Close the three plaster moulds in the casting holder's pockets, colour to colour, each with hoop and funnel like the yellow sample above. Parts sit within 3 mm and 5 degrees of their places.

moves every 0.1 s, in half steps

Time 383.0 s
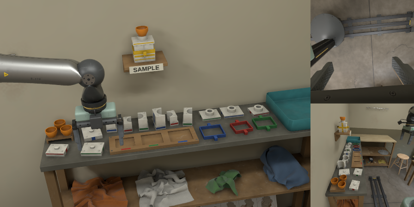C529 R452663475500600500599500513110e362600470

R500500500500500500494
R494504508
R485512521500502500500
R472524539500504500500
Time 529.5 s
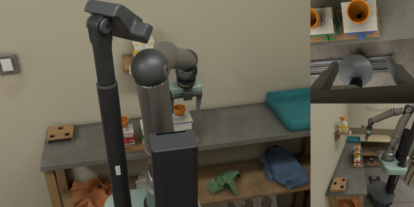C529 R520687563497598520599500514090e492600470

done
